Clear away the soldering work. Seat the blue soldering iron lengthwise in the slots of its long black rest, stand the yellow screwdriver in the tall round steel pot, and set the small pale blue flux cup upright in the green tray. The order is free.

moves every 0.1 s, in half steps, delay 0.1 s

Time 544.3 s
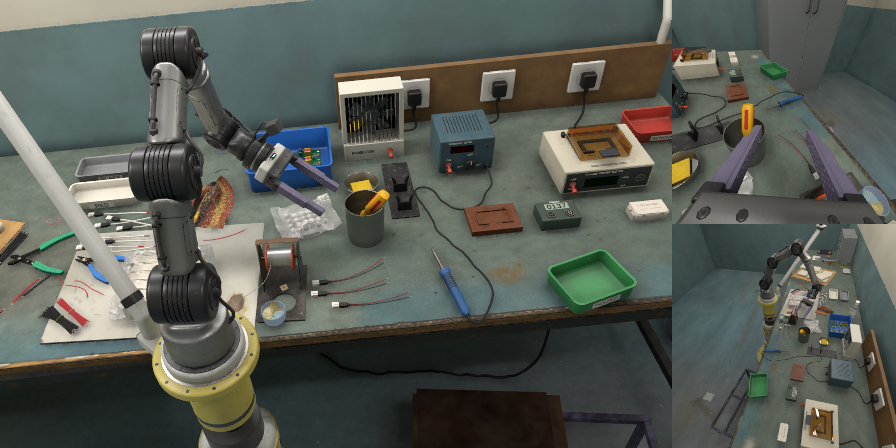C543 R481697476579553469463500407064e432601459

R426506418509500526500
R426506418509500526500
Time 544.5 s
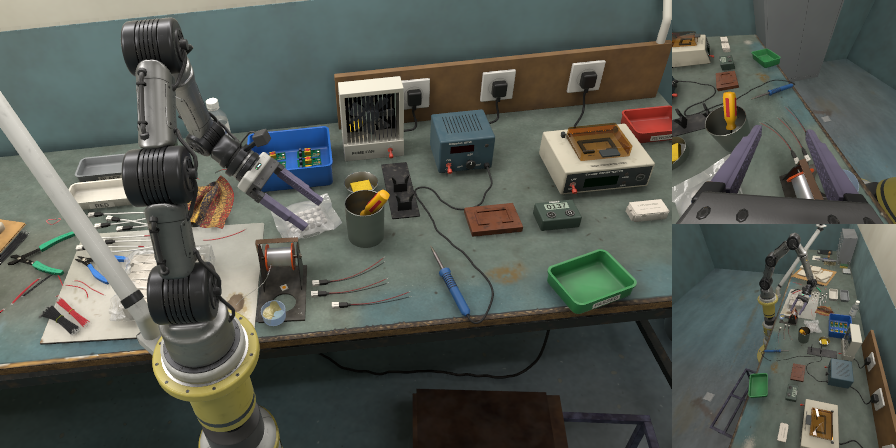C543 R473698467574561472464500407064e429595450

R426508418509500526500
R426514418509500526500
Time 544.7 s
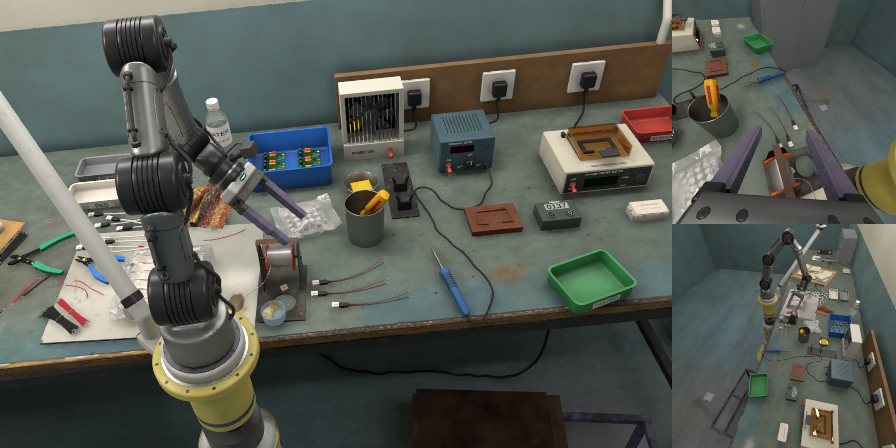C543 R464698459568569474464501407064e427591441

R429524421507500525500
R443550432506500523500
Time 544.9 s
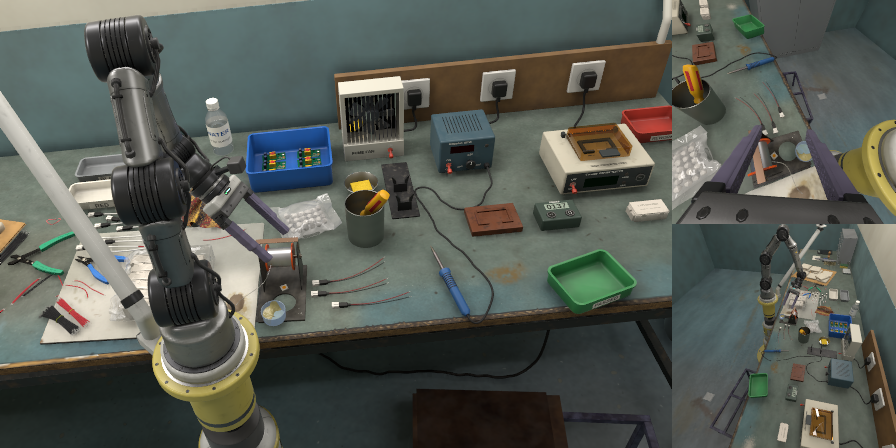C543 R457701450561576477465500406064e426588433

R460574445507500519500
R479578465505500512500
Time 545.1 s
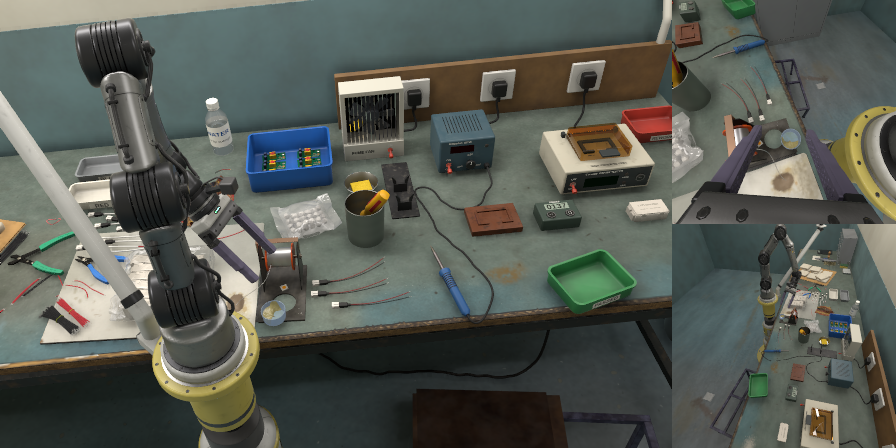C543 R452709443556580479465501406064e424589434

R494568484502500507500
R499546496
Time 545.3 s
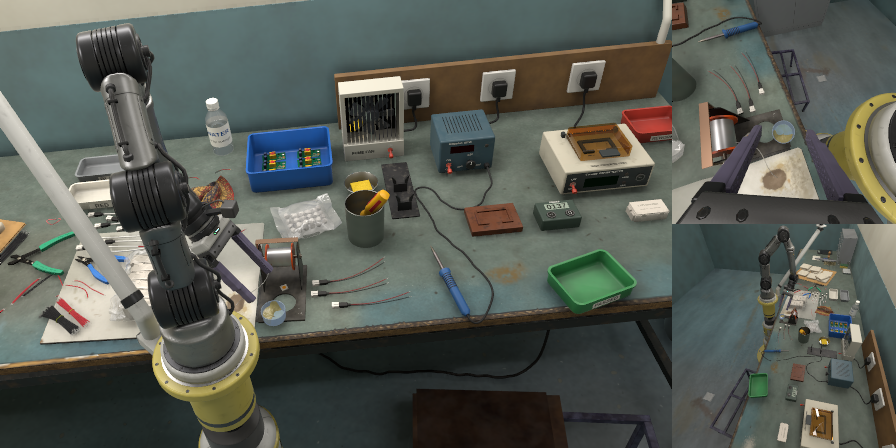C543 R452716441554582480465501406064e422594439

R500522500
hold
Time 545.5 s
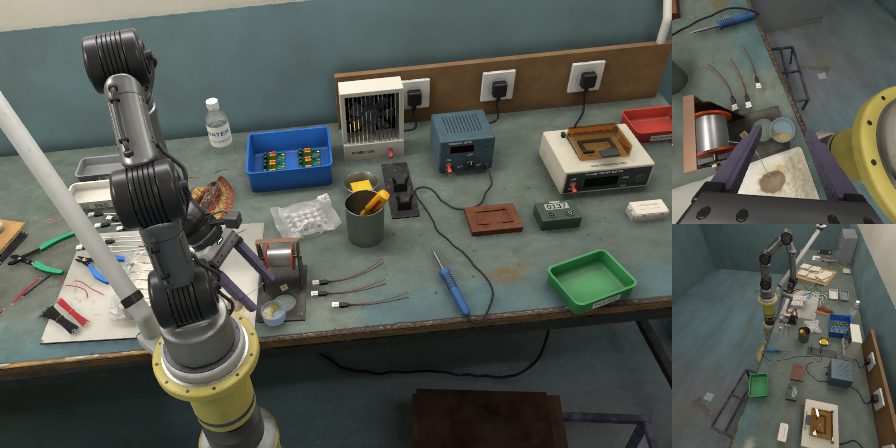C543 R451719441554582480465500406064e421596441

hold
hold
R509526498
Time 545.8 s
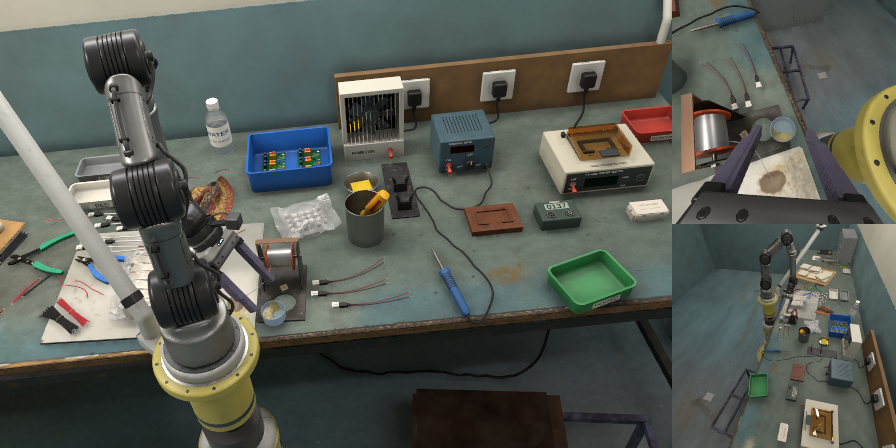C543 R451719441554582480465500406064e421596441

R516552496
R516556494
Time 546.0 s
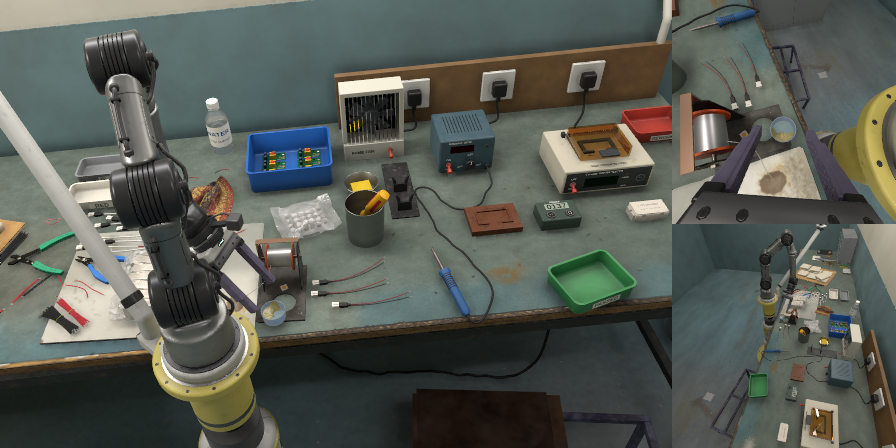C543 R453723441554582480465500406064e421601446

R511544497
R509528498
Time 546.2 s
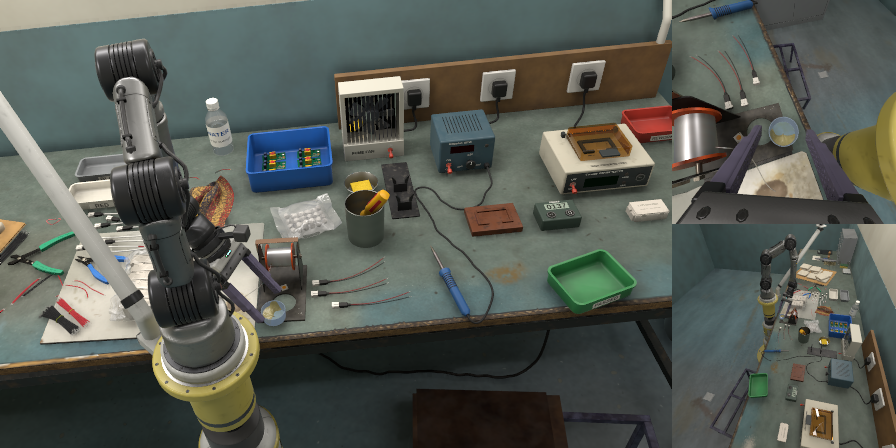C543 R454729441554582480465500406064e422606450

R504516499
hold
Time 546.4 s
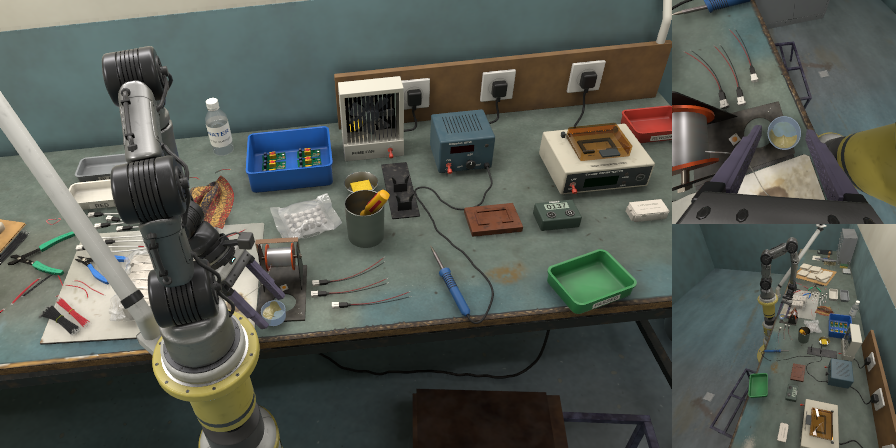C543 R455731440554582480465500406064e422608451

R500502500
hold
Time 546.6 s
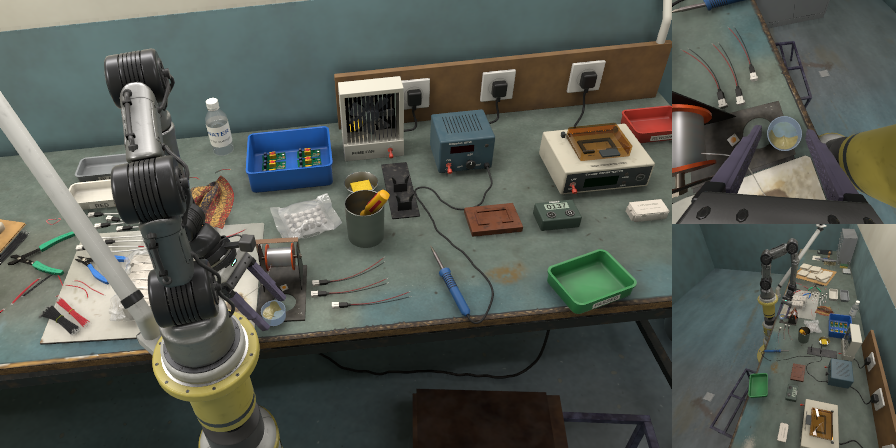C543 R455732440554582480465500406064e422608451

R500500500500500500479
hold
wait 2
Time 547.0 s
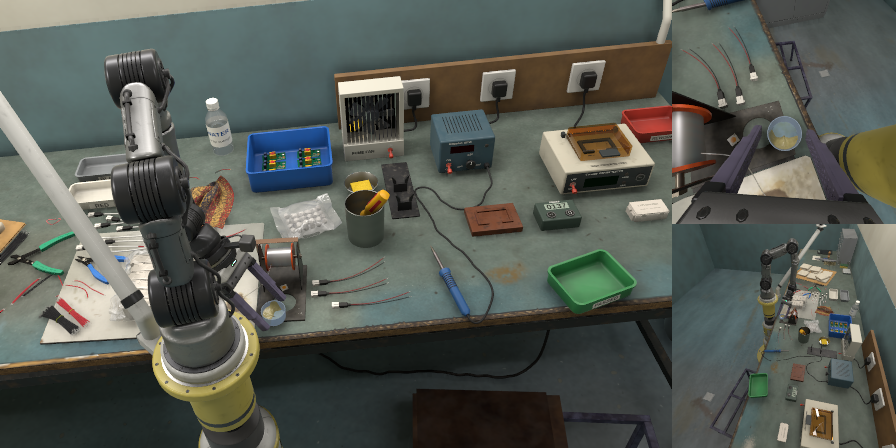C543 R455732440554582480465500406064e422608451

hold
hold
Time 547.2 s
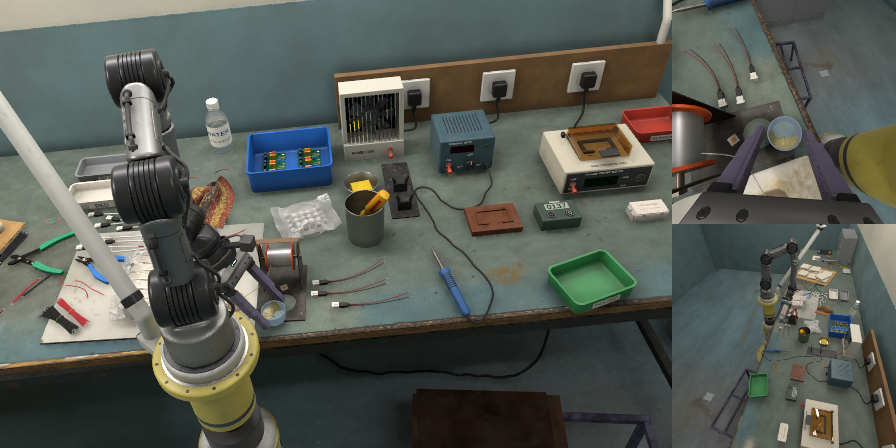C543 R455732440554582480465500406046e422608451

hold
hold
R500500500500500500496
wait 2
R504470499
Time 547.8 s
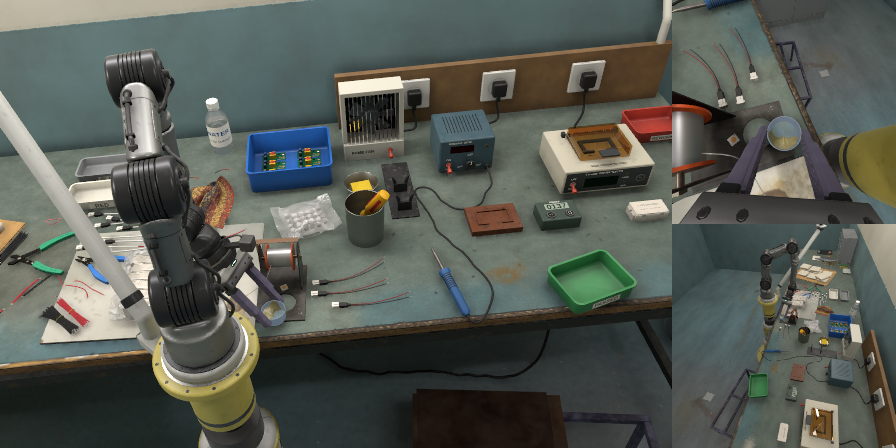C543 R455732440554582480465500406046e422608451

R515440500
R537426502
